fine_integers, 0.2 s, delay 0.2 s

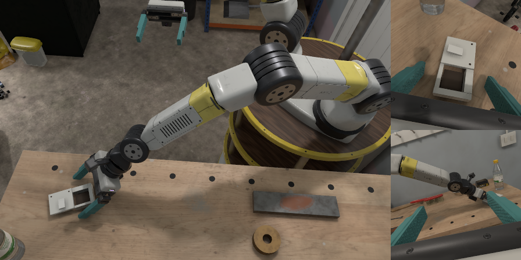R 433 -353 247, 75 66 -7, 66 -75 -5, 110. L 855 -189 25, 66 -27 -70, -38 -93 0, 110. Camera 845 249 846, -39 -40 -83, -75 66 3
43290,-35297,24716,-18745,-6532,-17140,11000,85485,-18863,2484,27170,-5376,11419,11000

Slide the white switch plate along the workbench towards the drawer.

43279,-35296,24720,-18745,-6547,-17152,11000,82689,-17710,8352,27145,-5392,11440,11000
